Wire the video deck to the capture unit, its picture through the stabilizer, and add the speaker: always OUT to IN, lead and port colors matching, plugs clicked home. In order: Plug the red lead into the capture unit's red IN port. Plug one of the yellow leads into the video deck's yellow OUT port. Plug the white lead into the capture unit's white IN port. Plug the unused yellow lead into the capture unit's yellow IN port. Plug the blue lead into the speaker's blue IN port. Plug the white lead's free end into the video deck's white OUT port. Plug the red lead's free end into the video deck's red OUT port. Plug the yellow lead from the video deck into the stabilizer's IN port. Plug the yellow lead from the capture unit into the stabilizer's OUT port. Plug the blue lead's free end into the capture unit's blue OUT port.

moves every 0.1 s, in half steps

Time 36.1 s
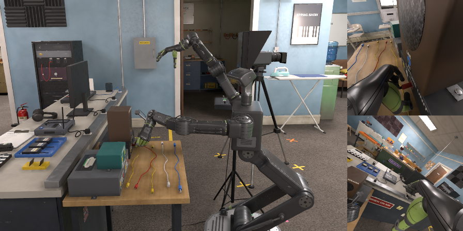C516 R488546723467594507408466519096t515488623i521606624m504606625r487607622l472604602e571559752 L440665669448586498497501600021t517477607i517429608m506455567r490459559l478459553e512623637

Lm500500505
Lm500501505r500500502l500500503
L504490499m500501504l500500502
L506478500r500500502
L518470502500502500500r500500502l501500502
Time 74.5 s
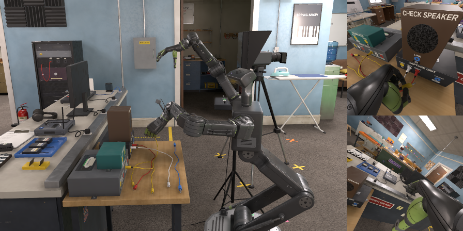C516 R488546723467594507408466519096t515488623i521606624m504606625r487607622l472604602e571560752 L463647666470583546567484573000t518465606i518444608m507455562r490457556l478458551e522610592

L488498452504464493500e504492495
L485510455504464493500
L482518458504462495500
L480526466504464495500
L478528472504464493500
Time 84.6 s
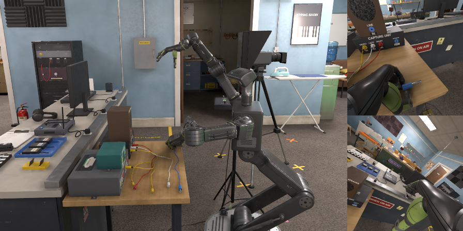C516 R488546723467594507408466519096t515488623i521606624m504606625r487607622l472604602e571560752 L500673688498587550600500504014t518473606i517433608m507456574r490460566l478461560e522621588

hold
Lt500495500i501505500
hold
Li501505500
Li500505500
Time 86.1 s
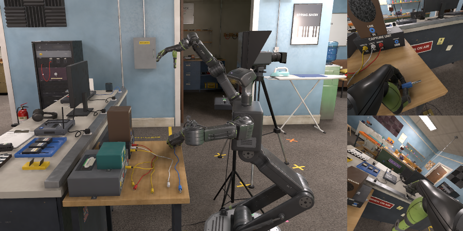C516 R488546723467594507408466519096t515488623i521606624m504606625r487607622l472604602e571560752 L499672687498587550600500504001t518465606i518442608m507456568r490460560l479461554e523620588

L499458497500484500500t503478485i505522484m500500497r500500497l500500498e496474513
L493452496500474500500t502482489i504519488m500500497l500499498e492466518
L488452492500466500500t502486492i503515492m500500497r500499497l500499498e489468526
L480456489500462500500t502487493i503513493m500500497l500499498e489472528
L475458486499462497500t502486492i503515491m500499498e491472529
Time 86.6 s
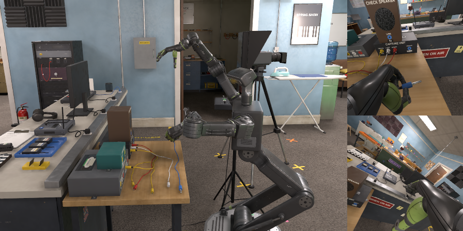C516 R488546723467594507408466519096t515488623i521606624m504606625r487607622l472604602e571559753 L495660685484587547595500532002t518466606i518442608m507456563r490459557l479460551e521613594

L472462482499462497500t501487493i503514492r499499499l500499499e493476529
L468464481500462500500r499498499e494478525
L466468481500462500500l500499500
L466472483498462499500r500498500
L464476482498462499500
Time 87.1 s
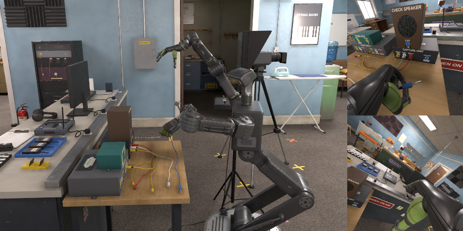C516 R488546723467594507408466519096t515488623i521606624m504606625r487607622l472604602e571559752 L485652679470587538577499564002t517466606i518443608m507455562r490457556l478458551e519607601

L461476479498464499500
L461478479498464499500
L460482481500462500500e494486532
L459484483500462500500
L458486480498462499500
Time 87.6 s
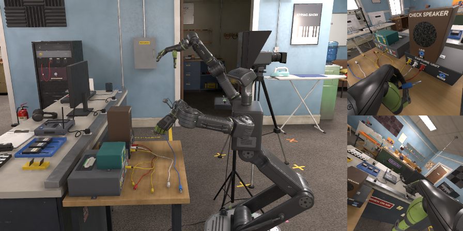C516 R488546723467594507408466519096t515488623i521606624m504606625r487607622l472604602e571559752 L473647673459588525550499587002t517466606i518443608m507455562r490457556l478458551e517604608

L456488479498462499500e493492534
L457490482500462500500e498478539
L457490484500462500500e502466545
L454490485498464499500e501476549
L452492486498462499500t502485492i503515491e497490554
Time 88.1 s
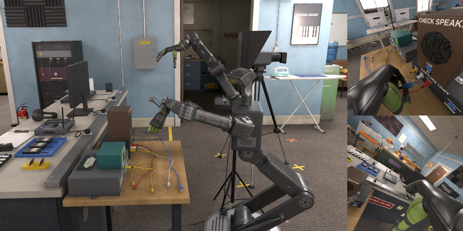C516 R488546723467594507408466519096t515488623i521606624m504606625r487607622l472604602e571559752 L459645668454589508516500599002t517466606i518443608m507455562r490457556l478458551e516599619

L454498487500464500500t502487493i503514492e496494558
L459502491500472500500e498498550
L468502496500484500500t502484491i503516490
L482500498500492500500t502487493i503514492
L492498498
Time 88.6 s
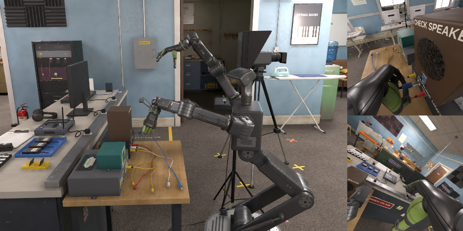C516 R488546723467594507408466519096t515488623i521606624m504606625r487607622l472604602e571559753 L450646666454589499497500600002t518466606i518443608m507455562r490457556l478458551e516599631

L501498498499500502500
hold
hold
L497496497501498498500
L493494496
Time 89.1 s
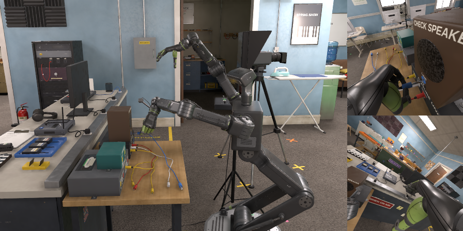C516 R488546723467594507408466519096t515488623i521606624m504606625r487607622l472604602e571559753 L449645665454589499497500600002t518466606i518443608m507455562r490457556l478458551e516599631

L494496498501498498500
L496496499
L496496499
L494496500
L494498500
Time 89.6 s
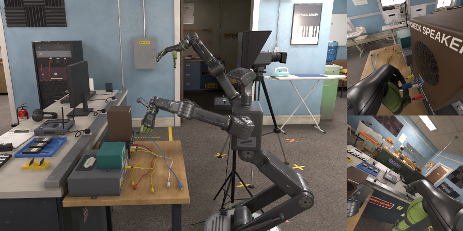C516 R488546723467594507408466519096t515488623i521606624m504606625r487607622l472604602e571559753 L447645665455589499496499600002t518466606i518443608m507455562r490457556l478458551e516600632

L493498502
hold
L499498502
L499498502
hold
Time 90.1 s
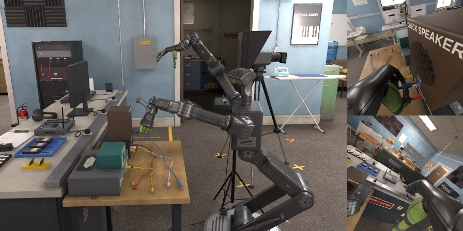C516 R488546723467594507408466519096t515488623i521606624m504606625r487607622l472604602e571559753 L446645666455589499496499600002t518466606i518443608m507455562r490457556l478458551e515601634

hold
hold
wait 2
L496496499499500504500
L490496499498500506500
L487498500500500506500
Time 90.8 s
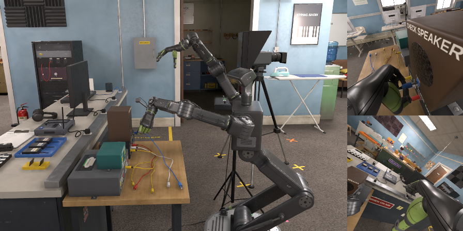C516 R488546723467594507408466519096t515488623i521606624m504606625r487607622l472604602e571559753 L445645666453588498496500600002t518466606i518443608m507455562r490457556l478458551e515601634

L485498501500500506500t501485492i503515490
L483500501500500506500t502483490i504518488
L483500501500500506500t503480488i505520486
L482498503t504478486i505522484
L479498501t505475484i506524481
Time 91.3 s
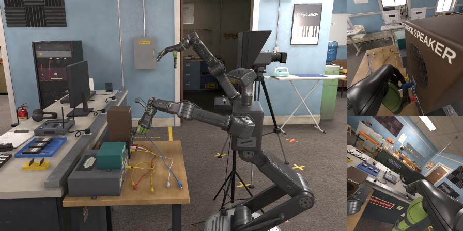C516 R488546723466594507408466519096t515488623i521606624m504606625r487607622l472604602e571559752 L442645666449586498495499600002t517465606i518442608m507455562r490457556l478458551e515602636

L479498501499502502500t505473482i507526479
L481496500
L487496500
L487496500t505474481
hold
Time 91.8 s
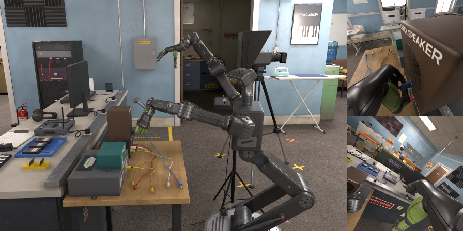C516 R489546723466594507408466519096t515488623i521606624m504606625r487607622l472604602e571559752 L440645666449586498496500600001t516464605i518441608m507455562r490457556l478458551e515603638

hold
L496496499
L503496497
L507496498
hold
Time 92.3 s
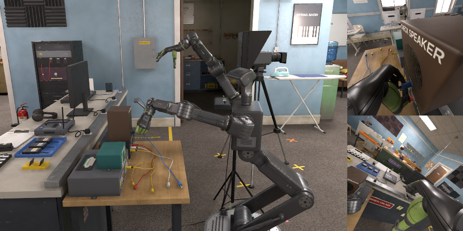C516 R487547723467594507408466519096t515488623i521606624m504606625r487607622l472604602e571559752 L440645666448586498496500600001t517464605i518441608m507455562r490457556l478458551e515603636

hold
L504496499t504478485i506524483r500500499
Lt503481488i505521486m500499498r500499498l500499499
L504496499t502485491i504517490
Lt501490494i502512494
Lt500496498i501504498m500501501r500501500l500501500
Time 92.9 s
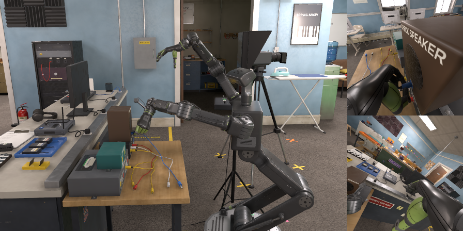C516 R488546723467594507408466519096t515488623i521606624m504606625r487607622l472604602e571559753 L440645666448586498496500600003t517466606i518442608m507455561r490456554l478458550e515602636

Lt500501500i500499500r500501501l500501501
Lt500502500i500497500
Lt500504499i499496499m500500501
Lt500507501i499493499m500501506r500500503l500500503
Lt500505500i499495499m500502507r500501503l501501503
Lt500502500i500498500m500502507r500502507l501502506
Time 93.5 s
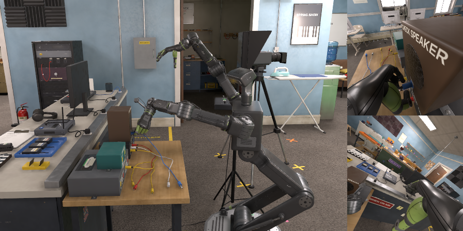C516 R488546723466594507408466519096t515488623i521606624m504606625r487607622l472604602e571559753 L440645666448586498496500600013t517473607i517434607m507457567r490457558l478459553e515602636

L503496499m500500506r500501503l501501503
L504484499m499499505r500503504l501502503
L509470499r500502503l501501503
L518460495r500501503e509472492
L528452490m500500501
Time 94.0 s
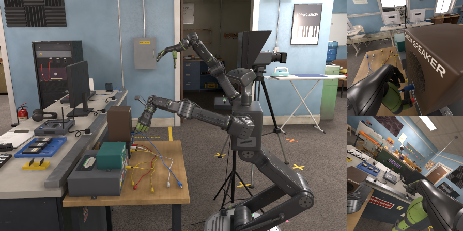C516 R488546723467594507408466519096t515488623i521606624m504606625r487607622l472604602e571559753 L442640665448586498496500600013t517473606i518434608m506456574r490461564l479461558e516599635

L540446473r500499501l500500501
L550448455r500499501e518454439
L557454441e528446427
L560464431e537444424
L560474427e539458420
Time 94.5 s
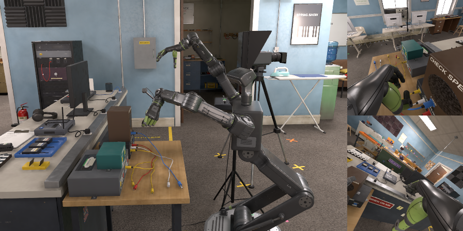C516 R488546723467594507408466519096t515488623i521606624m504606625r487607622l472604602e571559753 L455628653448585498496500600012t517473606i518434608m506457574r490460566l479461559e523586617

L558480424e543466419
L556486424e546470422
L554490425e544482424
L547492433e537498430
L539496443e532506441
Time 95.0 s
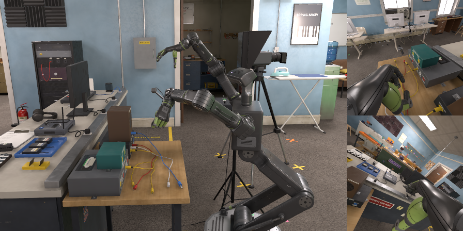C516 R488546723467594507408466519096t515488623i521606624m504606625r487607622l472604602e571559753 L470625632448585499496500600012t517473606i518434608m506457574r490460566l479461559e535580595

L532496454e526506452
L526496464e522506463
L516496482
hold
hold
